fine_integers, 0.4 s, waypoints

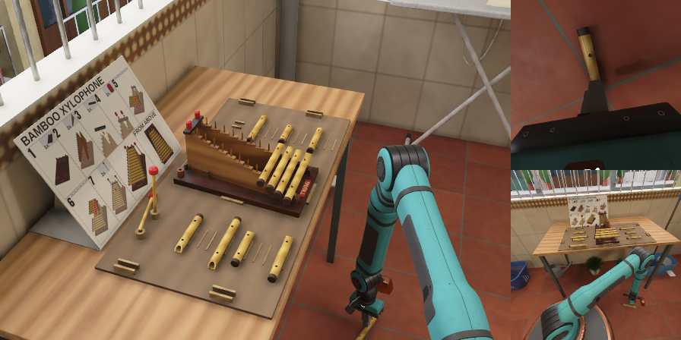R 189 -643 43, -13 7 -99, 86 -49 -14, 0. Camera 432 609 1646, 10 -79 -60, -99 -13 0
18910,-64257,4269,-26129,-15109,1137,0

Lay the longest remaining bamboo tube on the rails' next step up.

18920,-64246,2912,-26162,-15105,1137,0
